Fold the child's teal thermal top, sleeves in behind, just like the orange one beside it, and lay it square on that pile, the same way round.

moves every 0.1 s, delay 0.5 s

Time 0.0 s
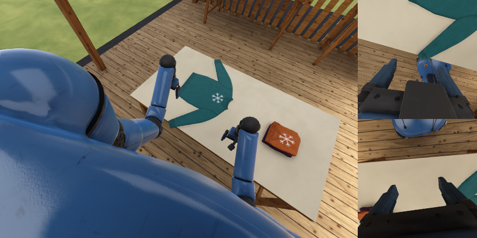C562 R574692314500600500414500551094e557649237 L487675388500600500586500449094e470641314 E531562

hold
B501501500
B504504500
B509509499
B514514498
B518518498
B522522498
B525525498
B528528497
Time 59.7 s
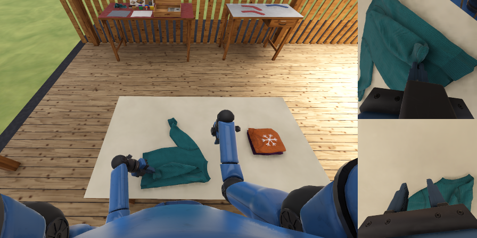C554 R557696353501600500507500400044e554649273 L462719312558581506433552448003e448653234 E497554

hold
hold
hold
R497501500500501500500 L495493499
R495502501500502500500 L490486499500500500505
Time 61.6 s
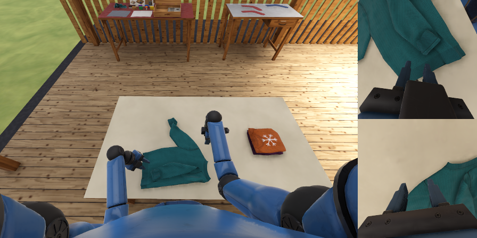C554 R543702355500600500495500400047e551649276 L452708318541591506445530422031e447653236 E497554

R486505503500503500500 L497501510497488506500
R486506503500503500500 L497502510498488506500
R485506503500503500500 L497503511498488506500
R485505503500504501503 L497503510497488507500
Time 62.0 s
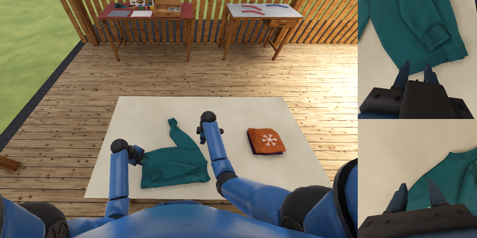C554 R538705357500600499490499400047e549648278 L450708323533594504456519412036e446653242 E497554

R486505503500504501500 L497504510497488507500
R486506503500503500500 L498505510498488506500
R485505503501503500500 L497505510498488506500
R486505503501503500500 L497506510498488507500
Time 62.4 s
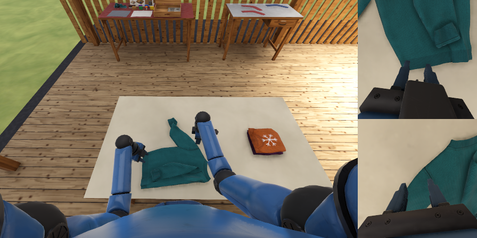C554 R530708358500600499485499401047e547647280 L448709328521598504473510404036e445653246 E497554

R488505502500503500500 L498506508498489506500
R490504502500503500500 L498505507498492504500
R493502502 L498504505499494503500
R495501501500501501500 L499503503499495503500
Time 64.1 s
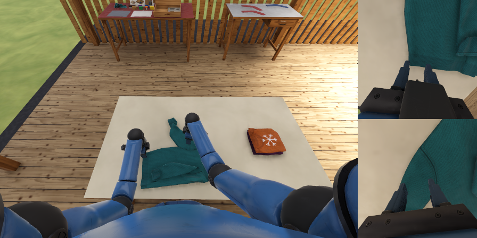C554 R518714361500600500474500403050e542644285 L446715337500600500509500400036e446652257 E497554

R499513499 L499512500
R499510499 L499509500
R499507500 L499506500
R500503500
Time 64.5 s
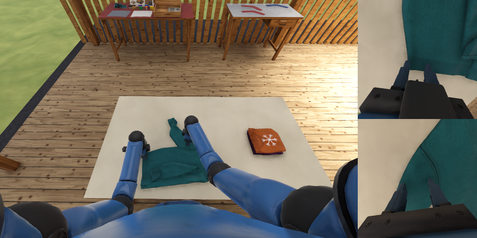C554 R517721361500600500474499403050e541643287 L446721337500600500509500400036e446652258 E497554

L500503500500499500500
R500503500
hold
R500503499500500500494 L500503499500500500495
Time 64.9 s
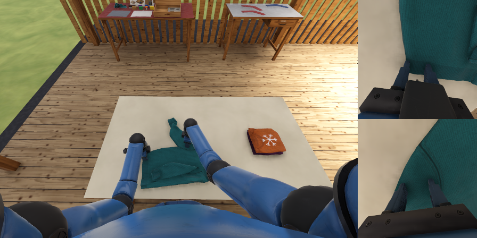C554 R516726361500600500474500403050e540642289 L445726337500600500509500400036e446652259 E497554

R500503498
R499503497500500500490 L500503498500500500490
R499503496499500500490 L500503497
R499503495499500500490 L500503496500500499496
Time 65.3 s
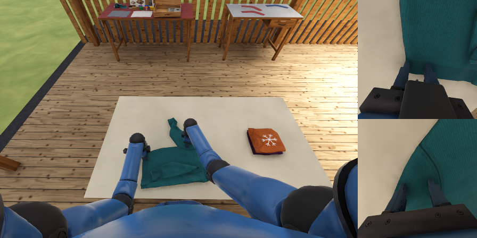C554 R516726361500600500474500403050e540642290 L445726337500600500510500400036e446652259 E497554

R499503495500500499490 L500503496
R499503495500500499490 L500503496500500500496
R500503495499500500494 L500503496
R500503495499500500490 L500503496499500500496
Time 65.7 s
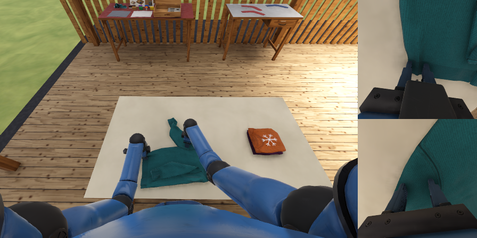C554 R516726361500600501474500403047e540643289 L445726337500600500510500400026e446652259 E497554

R499503495 L500503496
R499503495500500500492 L500503496500500500496
R499503495 L500503496
R500503495499500500496 L500503496499500500497
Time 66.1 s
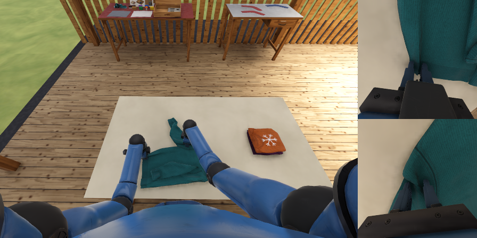C554 R515726359500600500474500403025e540643287 L445726336500600501509501400018e446652257 E497554

R500502495 L500503496
R500502496500500500495 L500503496499500500495
R499502496
hold
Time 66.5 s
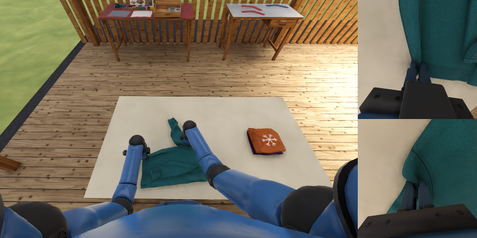C554 R515726358500600501474501403012e540644285 L445726335500600501509501400010e446652256 E497554

hold
hold
hold
hold
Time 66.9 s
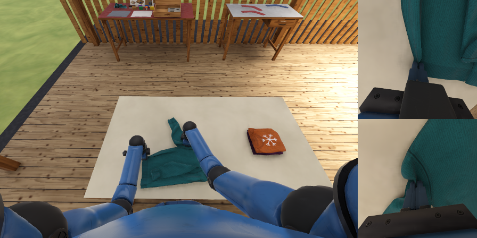C554 R515726356500600501474501403003e541645284 L445726334500600500509500400002e446652255 E497554

hold
R501499498500499500500 L500501497500500500500
R501496498 L500499497501500500500
R500492499501498499500 L500497497502500500500
R500489498502497499500 L500494497503500500500
R500487496503497499500 L501492497503500500500
R501485495503496499500 L501491496503500500500
R501485494503496500500 L500491496504500501500
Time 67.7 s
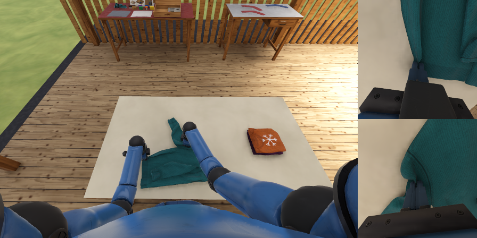C554 R515725355500600501475501403003e541645283 L445726333500600501509501400002e446652254 E497554

R500486493503496500500 L500492496504500501500
R500487492504495499500 L500492496504500500500
R501487492505494499500 L500492496505500500500
R501486490506493500500 L500492496507500501500
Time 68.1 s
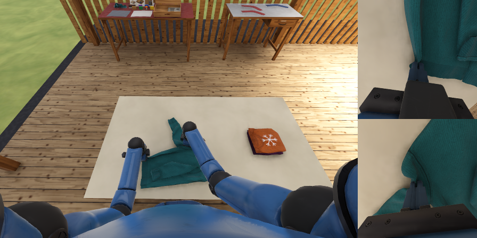C554 R515720354501600504479504402003e542647279 L446723332500600505510505401002e446653250 E497554

R501485487507492500500 L501492494509500501500
R501485485508492500500 L501492493509500501500
R501486483508492500500 L501492493509500501500
R502489483508492499500 L501492494509500501500
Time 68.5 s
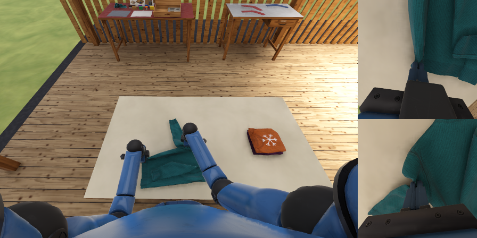C554 R515714351501600510486510401003e544649272 L446719330499599511510511401002e446653245 E497554

R501492483508492499500 L500493494508500501500
R501495484508491500500 L500495494508500501500
R501498485508491501500 L501497494509500501500
R501499484508492502500 L501497493510500501500
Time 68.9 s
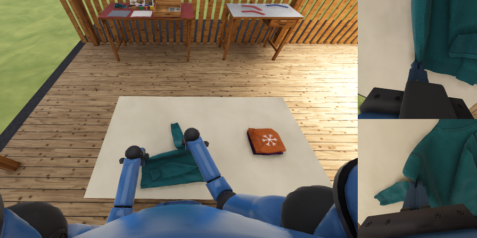C554 R515707345499598521498521402003e548652261 L446716328498597524509524403002e446653235 E497554

R501500483509492502500 L500497493510500500500
R501500483509491502500 L500497494510500501500
R501501484508491502500 L500497494510500501500
R501502486507493502500 L501498495509500501500
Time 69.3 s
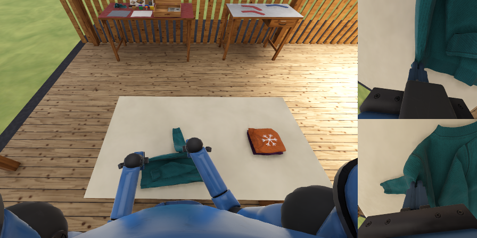C554 R516704338496595532511533406003e553653249 L446713325496593536509536407002e445651225 E497554

R501502489506494501500 L501498496507500501500
R501501492505495501500 L500499497505500500500
R500501494503497501500 L500500497504500500500
R500501496
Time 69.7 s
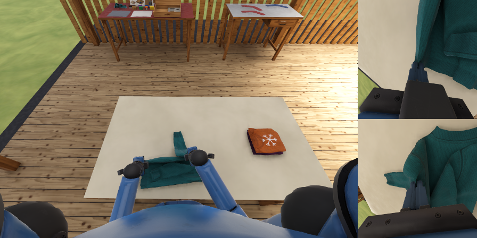C554 R517704330489589543521545413003e560652236 L446712322495587550508550414002e444649215 E497554

hold
R500500500501500500500
hold
L500499500
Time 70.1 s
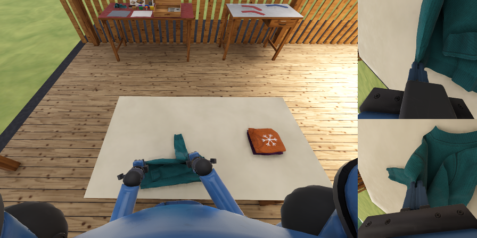C554 R517705326483585549528552419003e565650227 L447711320495581558508558419002e443647209 E497554

hold
hold
hold
hold
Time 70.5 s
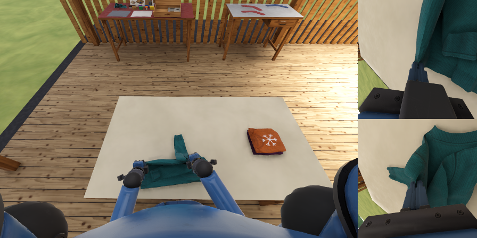C554 R517705325482585550528553420003e566649226 L447711320495581559508559420002e442646208 E497554

R500501498501500500500 L500501499501500500500
R501502495502500501500 L500503499503500500500
R501503492504500502500 L500504498505500501500
R501504490506499502500 L500505497506500501500
R501505489507499502500 L500506498507500501500
R501506490507500502500 L500506499507500501500
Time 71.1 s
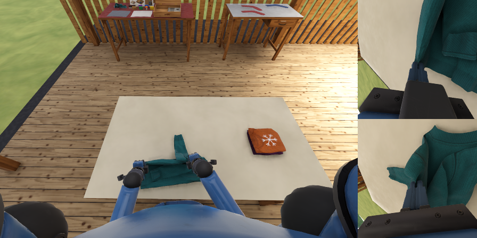C554 R517705325483585550528553420003e566649226 L447711320495581559508559420002e442646208 E497554

R500507492507500502500 L499507499507500501500
R500508494507500503500 L499507500507500500500
R501509496505499502500 L500507502505500500500
R501509498504499502500 L500508503503500500500
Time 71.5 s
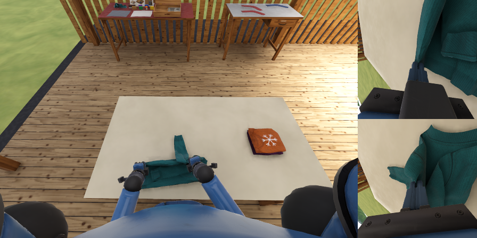C554 R517707322481581555527558423003e569648222 L447713319494577564507564423002e441645205 E497554

R500510498505499502500 L500507504503500500500
R500511498505498501500 L500507504503500500500
R500510499503498501500 L500506505503500501500
R500508499502499501500 L499505505
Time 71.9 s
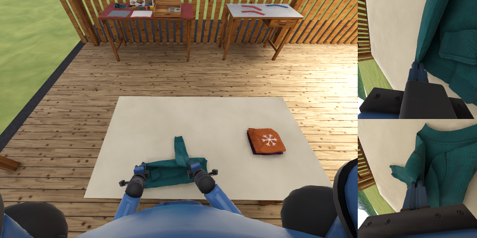C554 R518710318478575563525567430003e574645218 L447716319493570571507572431002e440644204 E497554

R500506499502499501500 L499503504501500500500
R500504500502499501500 L499502503501500500500
hold
hold
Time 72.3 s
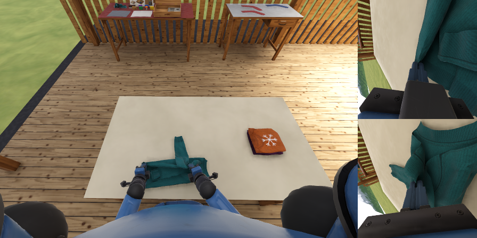C554 R518715317475570567525572435003e575645217 L447719320493566575507575434002e440645206 E497554

R500500500 L500500500
hold
hold
R500499502500501500500 L500499501
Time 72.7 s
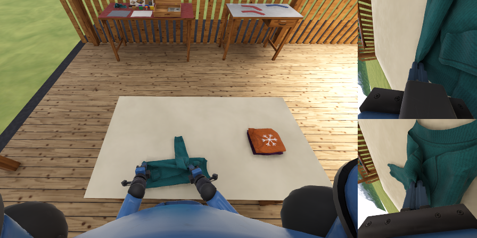C554 R518718317473567569524574437003e575645217 L447721322493564576506576436002e441646208 E497554

R500497504 L500499502
R499496507501501500500 L499499503
R499496508501502500500 L499499503
R499497509500502500500 L500499504
R499498510500502500500 L500499504
R500501509500502499500 L499500504
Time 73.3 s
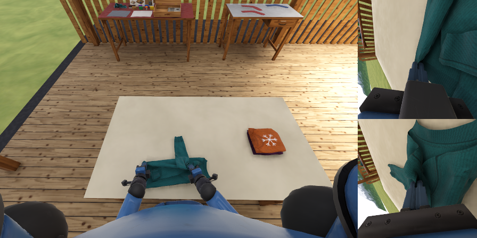C554 R518717318473567569524574437003e575645217 L447721323493564576506577436002e441646208 E497554

R500503509500502500500 L499501504
R499504508500502500500 L500501503
R499504506 L500502502
R500504504501501500500
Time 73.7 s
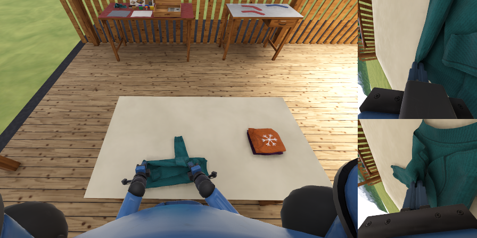C554 R517716321475567570522574437003e573646218 L446721324493564576506577436002e441646209 E497554

R500503502 L499501501
R500501501
hold
R500500500
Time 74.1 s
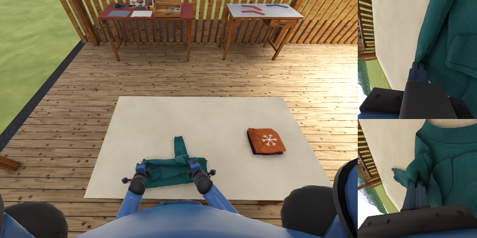C554 R517717325477567570521574436003e571647221 L446721326493564576506576436002e442647210 E497554

hold
hold
hold
hold
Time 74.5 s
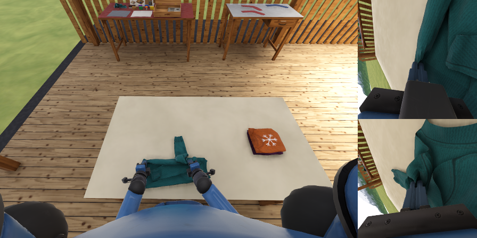C554 R517719326478567571520574436003e570648223 L446722326493564576506576436002e442647211 E497554

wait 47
R500496500499501500500 L500499500499500500500
R500491500497502499500 L500498500498500500500
R500487499495502499500 L500498500497500500500
R500484499494502499500 L500498501496500499500
R500483499494503498500 L499497501494500499500
R500484499493503498500 L500497501493500500500
R500487500492503498500 L500498501493500500500
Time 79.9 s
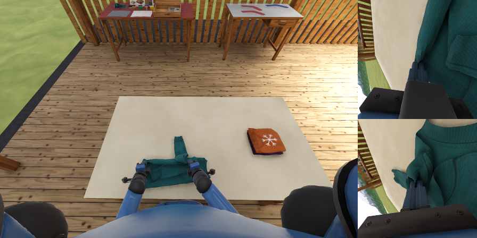C554 R517717326479568570520573435003e570648223 L446722326493565575506576435002e442647211 E497554

R500489503491504498500 L500497501492500499500
R499492510490506498500 L500497502490500499500
R499494518489507498500 L500497503489500499500
R498495525488507498500 L499498504489500499500
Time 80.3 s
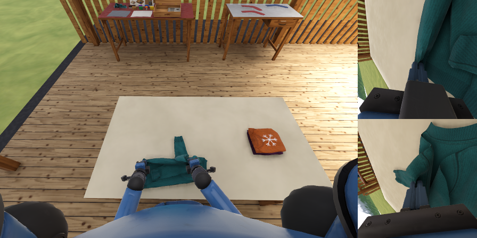C554 R517711325483575564519567428003e570648223 L446720326493571570507570429002e443648212 E497554

R498496528488506498500 L499499505489500499500
R498499527489506498500 L500500506489500499500
R498503525489507499500 L500501506488500499500
R498508524489507500500 L499502506488500499500
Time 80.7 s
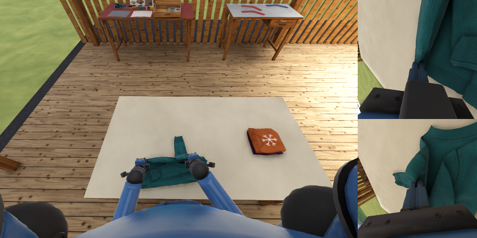C554 R517706328490584554515555418003e566650228 L446719327494580560507560421002e444649215 E497554

R499512524489506500500 L499502506489500499500
R499515522489506499500 L500503506489500499500
R499516520489506499500 L500504506489500499500
R499515516490505500500 L499504506490500499500
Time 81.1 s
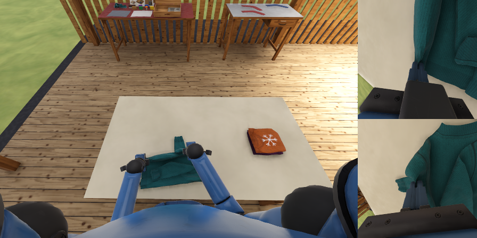C554 R516705340497592539508539408003e556653244 L446719329496589546508546412002e445651223 E497554

R499514513492505501500 L499504505491500499500
R499514511494504501500 L500504504492500499500
R499514509495503500500 L500503503492500500500
R499512507496503500500 L500503503494500500500
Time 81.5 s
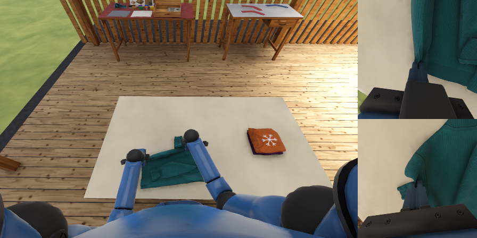C554 R515711350500597523499523403003e548652261 L446720332497595530509530405002e446653234 E497554

R500510504496502500500 L500502502495500499500
R500508502497502500500 L499502501496500499500
R500506501 L499502501497500500500
R500503500499501501500
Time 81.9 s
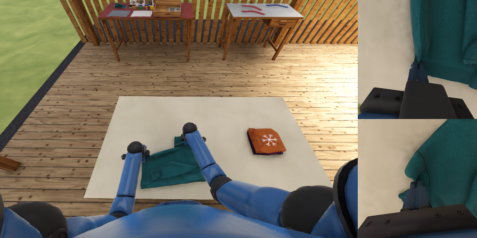C554 R515718356501599511492511401003e543648274 L445722334499599517509517402002e446653244 E497554

hold
hold
hold
R500497500501499499500 L500499500501500500500
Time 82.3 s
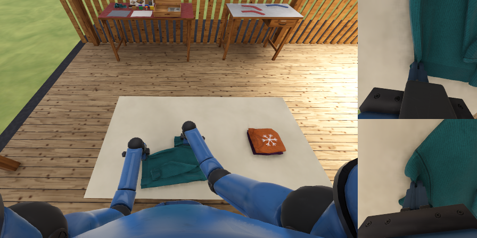C554 R515723358501600506488506401003e541646281 L445724335500600509509509401002e446653250 E497554

R500495500502499499500 L500498499502500500500
R500492498502499500500 L500497498503500500500
R500490497503498500500 L501496498505500501500
R501489495504497500500 L501496497506500501500
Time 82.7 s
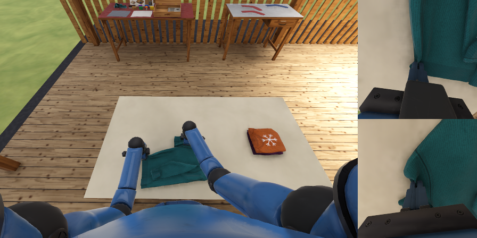C554 R514723358500600505488505401003e541646282 L445724335499600509509509401002e446653251 E497554

R501488493505497500500 L500496497506500500500
R501489491505498499500 L500497496506500500500
R501489491505497499500 L500497496506500501500
R501489490506496500500 L500497496507500501500
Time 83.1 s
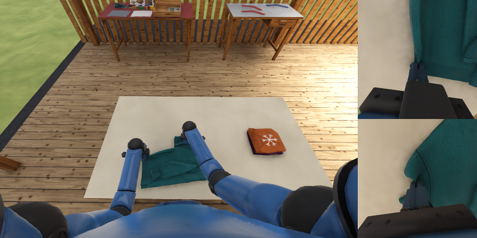C554 R515720357501600508490508401003e542646279 L445723335499599513509513401002e446653249 E497554

R501490488508496500500 L501497496509500501500
R501491484509495500500 L501497495510500501500
R501491481510494500500 L500496495510500501500
R501491480510494500500 L500497495510500501500
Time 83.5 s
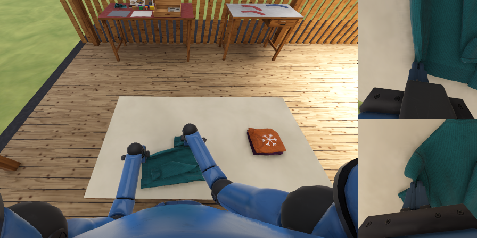C554 R515716354501599516494516401003e544649272 L445721333498598522509522403002e446653242 E497554

R501493480510495501500 L501498495510500501500
R501496481510495501500 L501498495509500501500
R501499483510495501500 L500499495509500501500
R502502483510495501500 L500500495510500501500
